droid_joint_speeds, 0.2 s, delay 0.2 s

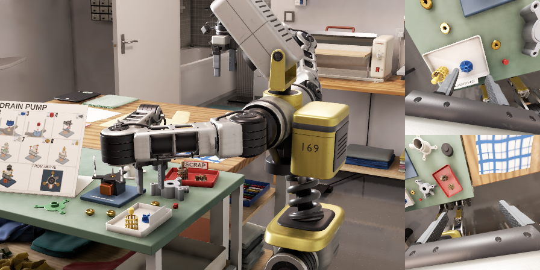R joints 145 62 -113 95 -63 115 -146, 370 -350 360, 0 0 -100, 0 -100 0, 110. L joints 87 41 -89 117 -92 90 46, 378 129 98, 0 0 -100, -50 -87 0, 57. Torso joints 444. Base. Camera -466 1484 704, 43 -86 -27, -89 -45 0

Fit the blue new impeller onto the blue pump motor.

[0.00, 0.00, 0.00, 0.00, 0.00, 0.00, 0.01, 0.00, -0.02, 0.06, 0.00, 0.03, -0.02, -0.04, -0.05, 0.49, 0.000, 0.000, 0.000, 0.00]
